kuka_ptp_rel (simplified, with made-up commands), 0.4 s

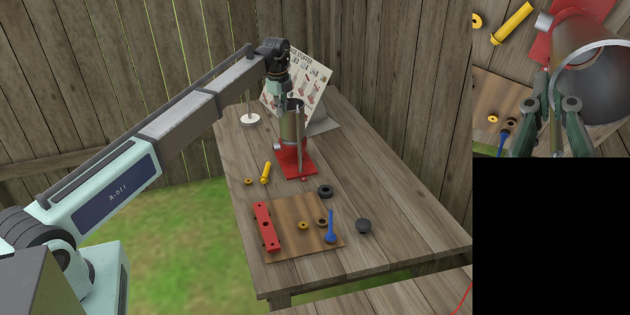R joints 48 94 208 208 0 -93 102, 642 -651 231, 1 -2 -100, 50 -87 2, 4. Torso joints 656. Base. Camera -569 -367 936, 82 -7 -57, -17 -98 -13

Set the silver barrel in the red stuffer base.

PTP_REL {A1 -0.05, A2 -0.91, A3 0.2, A4 0.2, A5 0.00, A6 0.90, A7 0.06}
GRIP(0.0)
